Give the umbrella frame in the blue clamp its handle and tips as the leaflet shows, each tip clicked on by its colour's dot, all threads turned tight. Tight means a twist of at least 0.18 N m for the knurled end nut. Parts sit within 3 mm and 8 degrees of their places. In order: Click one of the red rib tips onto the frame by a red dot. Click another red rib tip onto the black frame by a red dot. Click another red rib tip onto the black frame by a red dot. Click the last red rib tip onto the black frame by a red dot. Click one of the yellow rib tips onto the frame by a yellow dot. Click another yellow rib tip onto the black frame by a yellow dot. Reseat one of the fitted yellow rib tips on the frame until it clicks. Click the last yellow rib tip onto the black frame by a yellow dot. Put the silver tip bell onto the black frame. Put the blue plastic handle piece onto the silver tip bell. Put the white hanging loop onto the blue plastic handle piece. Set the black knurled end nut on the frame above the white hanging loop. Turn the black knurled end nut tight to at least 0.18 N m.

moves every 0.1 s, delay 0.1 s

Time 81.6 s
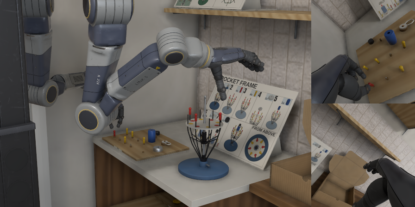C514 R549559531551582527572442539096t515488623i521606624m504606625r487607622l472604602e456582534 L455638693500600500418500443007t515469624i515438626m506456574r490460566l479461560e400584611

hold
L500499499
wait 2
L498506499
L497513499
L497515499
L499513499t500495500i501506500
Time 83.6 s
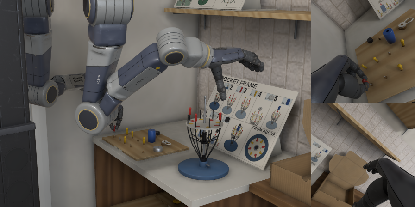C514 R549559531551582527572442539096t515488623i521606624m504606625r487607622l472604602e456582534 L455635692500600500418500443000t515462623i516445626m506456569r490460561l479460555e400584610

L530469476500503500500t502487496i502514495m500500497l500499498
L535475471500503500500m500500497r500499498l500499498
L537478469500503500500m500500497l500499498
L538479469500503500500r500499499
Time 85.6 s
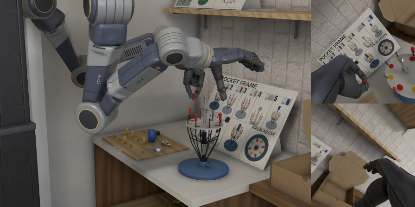C514 R550559531551582527572442539096t515488623i521606624m504606625r487607622l472604602e456581534 L535591629500600500407500463000t515463624i516445626m506455563r490457556l478458551e440566630

L534503473500503499500
L519510483
L505514495
L498511501
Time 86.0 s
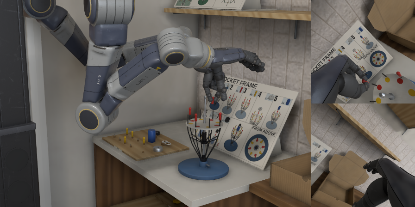C514 R550560530551582527572443539096t515488623i521606624m504606625r487607622l472604602e456581534 L547593619500600500406500466000t515463624i516445626m506455563r490457556l478458551e447563627

hold
hold
hold
hold
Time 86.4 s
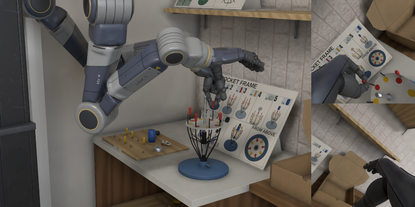C514 R549559531551582527572442539096t515488623i521606624m504606625r487607622l472604602e456581534 L547595619500600500406500466000t515463624i516445626m506455563r490457556l478458551e447563627

hold
hold
L497500500
hold
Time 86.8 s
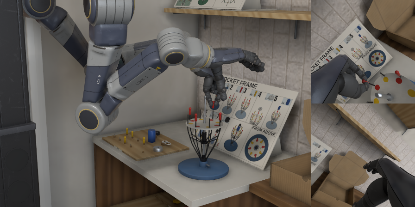C514 R550559530551582527572442539096t515488623i521606624m504606625r487607622l472604602e456581534 L546595619500600500406500466000t515463624i516445626m506455563r490457556l478458551e446564627

hold
L499499500
hold
L500500500
L501503499
L501505499
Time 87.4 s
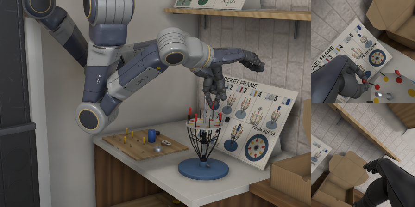C514 R550559531551582527572442539096t515488623i521606624m504606625r487607622l472604602e456581534 L547596619500600500406500466000t515463624i516445626m506455563r490457556l478458551e447564626

L500505499
L499505499
L498505500
L498503500t501490496i502511495
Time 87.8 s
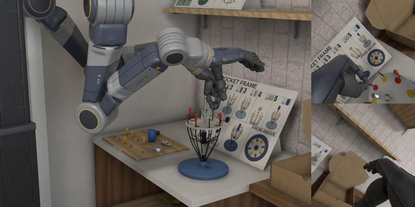C514 R550559530551582527572442539096t515488623i521606624m504606625r487607622l472604602e456581534 L547599619500600500406500466000t515459623i517449624m506455563r490457556l478458551e446564626

hold
Lt500500501i500500501m500502511r500503510l501503509
L499500500
Lt500499501
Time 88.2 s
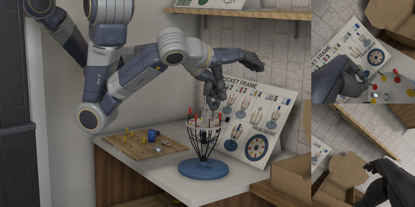C514 R550559530551582527572442539096t515488623i521606624m504606625r487607622l472604602e456581534 L547599619500600500406500466000t515461624i517448626m506457571r490460563l479461557e446564626

Lt500509500i498489500r500500502l500500502
L499499500r500500501
Lt500508500i499490500
hold
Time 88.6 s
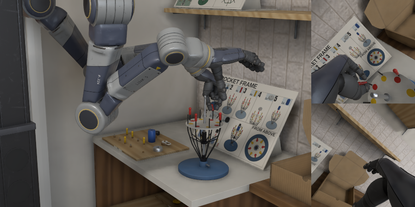C514 R550559531551582527572442539096t515488623i521606624m504606625r487607622l472604602e456581534 L547599619500600500406500466005t515468624i515439626m506457574r490460566l479461560e446564626

Li500499500
hold
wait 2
L498498500
hold
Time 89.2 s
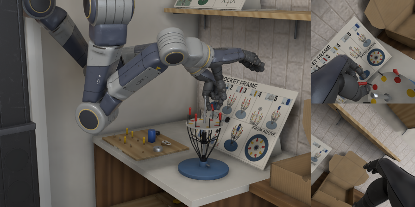C514 R550559530551582527572442539096t515488623i521606624m504606625r487607622l472604602e456581534 L547599619500600500406500466007t515469624i515438626m506457574r490460566l479461560e446564626

hold
hold
L499499501495500499500
L499499503490500498500
L498500505487500497500
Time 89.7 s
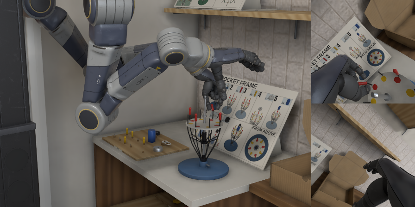C514 R550559530551582527572442539096t515488623i521606624m504606625r487607622l472604602e456581534 L547598619501600495406499466007t515469624i515438626m506457574r490460566l479461560e445565626

L497501505485500497500
L497501505483500496500
L497500505482500496500e492503506
L497500506482500496500
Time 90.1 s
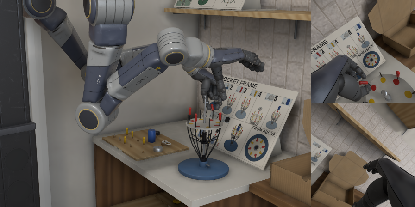C514 R550559531551582527572442539096t515488623i521606624m504606625r487607622l472604602e456581534 L546599621506596472406496467007t515469624i515438626m506457574r490460566l479461560e441567628

L498500506483500496500
L498501505483500496500
L497501505484500496500
L498501504486500497500
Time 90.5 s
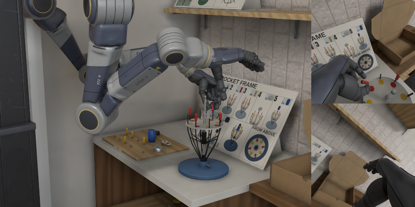C514 R550559531551582527572442539096t515488623i521606624m504606625r487607622l472604602e456582534 L546599622511585448405493469007t515469624i515438626m506457574r490460566l479461560e439568629

L498500503489500497500
L498499502494500498500
hold
hold
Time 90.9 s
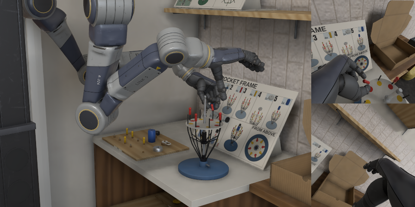C514 R550559531551582527572442539096t515488623i521606624m504606625r487607622l472604602e456582534 L546599623513577437405492470007t515469624i515438626m506457574r490460566l479461560e438568629

hold
Lt500495500i500506500
hold
Lt500495500i501507500
Lt500496500i501507500
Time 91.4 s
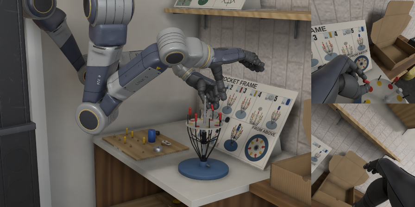C514 R550559531551582527572442539096t515488623i521606624m504606625r487607622l472604602e456582534 L546599623513577438405492470000t515465624i516443626m506457574r490460566l479461560e439568629

Lt500496500
L499500499t501496499i501506498
Lt502490496i502510495m500500497r500500497l500499498
L499500499t502485494i503514493l501500497
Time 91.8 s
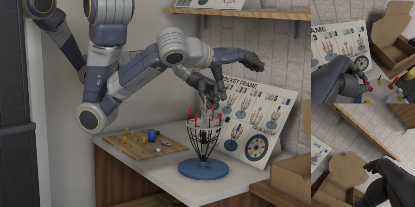C514 R550559531551582527572442539096t515488623i521606624m504606625r487607622l472604602e456582534 L546599623513577438405492470000t515465625i516446626m506457574r490460565l479461559e439568629

Li502514494m500500497r500500497l501499497
Lm500500497r500500497l501499497
Lm500500497r500500497
Lm500500497r500500497l500500498
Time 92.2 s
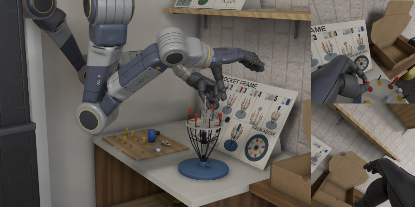C514 R550559531551582527572442539096t515488623i521606624m504606625r487607622l472604602e456582534 L546599623513577438405492470000t515463624i516445625m506457569r490460561l479460555e439568629

Lm500500497r500500497l500500498
L499499499502500501500
L499498498507500502500m500500497r500499497l500499498
L500497496512500502500
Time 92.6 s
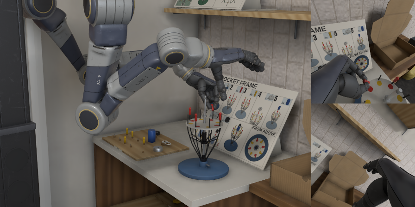C514 R550559531551582527572442539096t515488623i521606624m504606625r487607622l472604602e456582534 L546599623512580441405492469000t515463624i516445625m506456566r490460558l479459553e439568629

L500497495514501503500m500500497l500499498
L500497495516501503500
L500497495517501503500t503487496m500499498r500499499
L500497495517501504500
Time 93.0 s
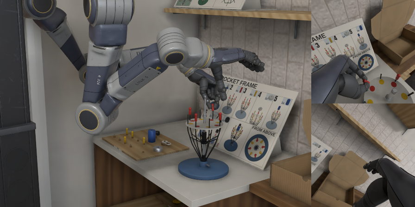C514 R550559531551582527572442539096t515488623i521606624m504606625r487607622l472604602e456582534 L546598622507593464405495469000t515463624i516445625m507456563r490459556l478459551e440567629

L500498494518501504500
L500498494518501503500r499498499
L500498495517501503500
L500499495515500503500
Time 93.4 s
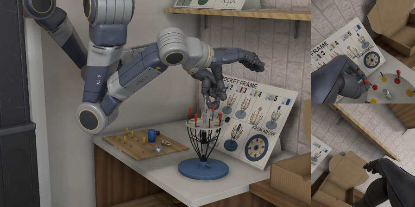C514 R550559531551582527572442539096t515488623i521606624m504606625r487607622l472604602e456582534 L546598621503599486405498469000t515463624i516446625m507455563r490457556l478458551e444565628

L500499496513500503500
L499499497509501502500
hold
L499500499501500500500
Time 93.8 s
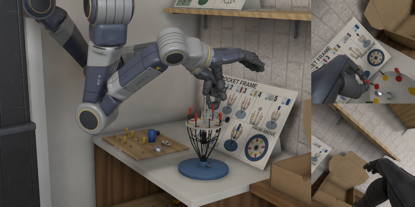C514 R550559530551582527572442539096t515488623i521606624m504606625r487607622l472604602e456582534 L547598620500600500405500469000t515463624i516446625m507455563r490457556l478458551e446564627

hold
hold
hold
L499502500
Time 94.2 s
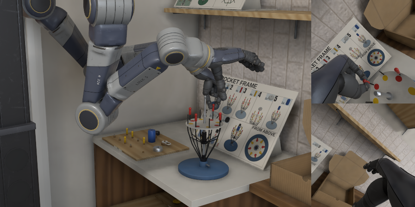C514 R550559530551582527572442539096t515488623i521606624m504606625r487607622l472604602e456582534 L547598620500600500405500469000t515463624i516446625m507455563r490457556l478458551e446564627

L499503500
L499503500
hold
hold
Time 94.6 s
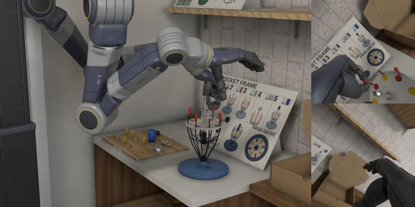C514 R550559530551582527572442539096t515488623i521606624m504606625r487607622l472604602e456582534 L547599620500600500405500469000t515463624i516446625m507455563r490457556l478458551e446564627

hold
L498501500
L498502500
L499504500
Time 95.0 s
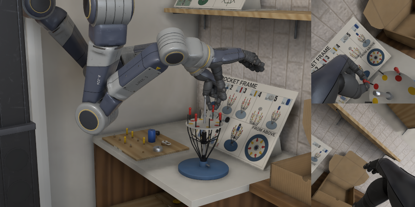C514 R550559530551582527572442539096t515488623i521606624m504606625r487607622l472604602e456582534 L547599620500600500405500469000t515463624i516446625m507455563r490457556l478458551e446564627

L499505500
L498504499
hold
L499503500
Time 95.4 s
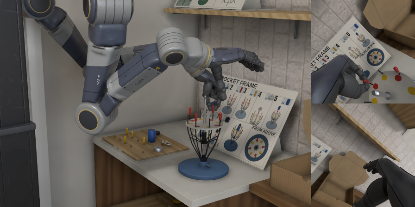C514 R549559530551582527572442539096t515488623i521606624m504606625r487607622l472604602e456582534 L547600620500600500405500469000t515463624i516446625m507455563r490457556l478458551e446565626

hold
Lt503490497i502510497
Lt501496499i501503499
L498501500t500501500i500499500e500498503
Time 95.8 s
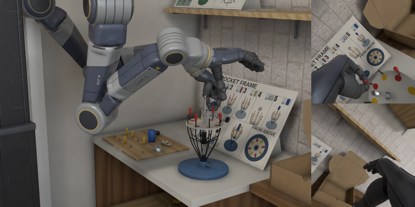C514 R549559530551582527572442539096t515488623i521606624m504606625r487607622l472604602e456582534 L547600620500600500405500469000t515464624i517445626m507455563r490457556l478458551e446565626

L498500500t500502500i499498500
L499498500t500504500i499497500
L499493500t500504500i499496500
L499487499t500496500i500502500m500501511r500503510l501503509
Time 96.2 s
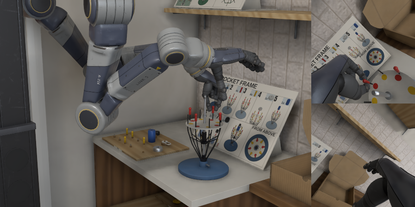C514 R550560531551582527572443539096t515488623i521606624m504606625r487607622l472604602e456581534 L547599620500600500405500469003t515467624i516442626m507455563r490457556l478458551e446564627

L498485499i500505500
L498486499i501506500
Lt500495500i501506499r500500503
Lt500496500
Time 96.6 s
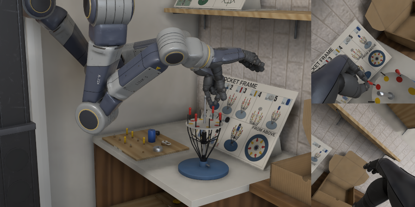C514 R550559530551582527572442539096t515488623i521606624m504606625r487607622l472604602e456581534 L546594620500600500405500469000t515461624i517448626m507456574r490460566l479462560e447563628

L499501500t500496500
L499502500t501495498i501506498
L498504499t501490496i502511496m500500497r500500497l501500497
L498505499t501496498i501505498
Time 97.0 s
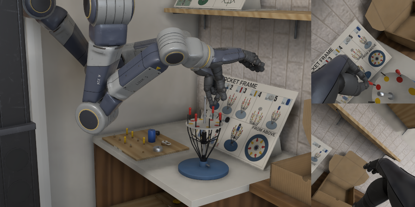C514 R550559531551582527572442539096t515488623i521606624m504606625r487607622l472604602e456581534 L546595620500600500405500469000t515460624i517449625m507456573r490460565l479462559e446563628

L499505500t500496499m500500497r500500497
L499506500i500504499m500500497r500500497l500499498
L498508499t501493498i501507498r500499498
L498509500m500500499r500499499
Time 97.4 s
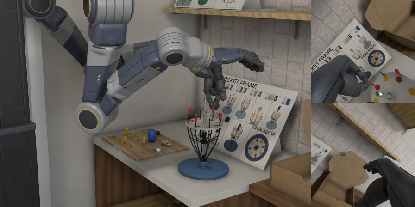C514 R549559530551582527572442539096t515488623i521606624m504606625r487607622l472604602e456581534 L547596620501600500405501469000t514460624i517451625m507456569r490459561l479461556e446563627

L498508500m500500501r500500501
hold
Ll500500501
hold
L497506500
L497498500t501496499i500501500m500500501r500500501
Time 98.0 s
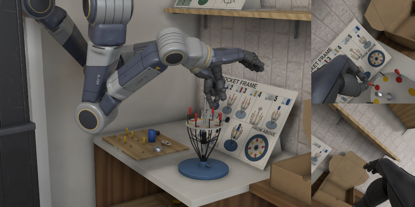C514 R549559530551582527572442539096t515488623i521606624m504606625r487607622l472604602e456581534 L547597620501600500405501469000t514461624i517451625m507456570r490459562l478461557e446563627

L494490503500501501500t501503500i499493501m500500503r500500502l500500502
L481488515500504500500t501508500i498488500m500500504
L465491527500508500500i498487500r500500502
L456496533500509500500r500500502l501500501e462516514
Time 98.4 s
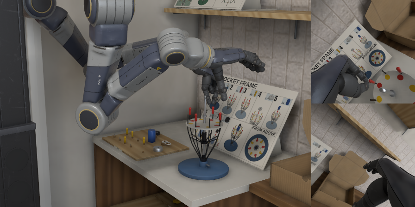C514 R550560530551582527572443539096t515488623i521606624m504606625r487607622l472604602e456581534 L539593626500600500403500475002t515467624i516442626m507456574r490459564l478461559e440566630

L455500535500510500500i499496500e461515511
L457507535500510500500t500501500i500499500e462514505
L459512533500510500500e464513500
L461519531500510500500e466512496
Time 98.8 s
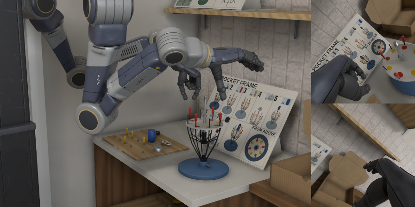C514 R549559531551582527572442539096t515488623i521606624m504606625r487607622l472604602e456581534 L523595639500600500401500488006t515469624i515438625m507456574r490460566l479461559e423573633

L462524531500509500500
L463528530500509501500
L464531529500510501500
L464532528500510500500
